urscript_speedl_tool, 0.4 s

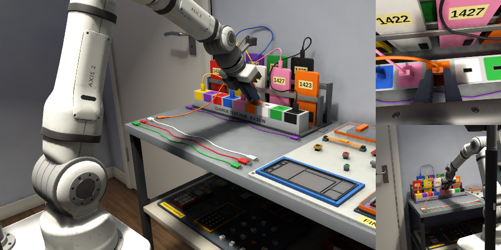R 175 291 1029, 44 82 36, 63 0 -78, 15. Base. Camera 1152, -2 34 94, 100 7 0

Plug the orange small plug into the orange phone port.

speedl(in_tool([0.000, 0.000, 0.000, 0.00, -0.01, 0.00]), a=5)
rq_move(190)
set_base([0.000, 0.000, 0.000])
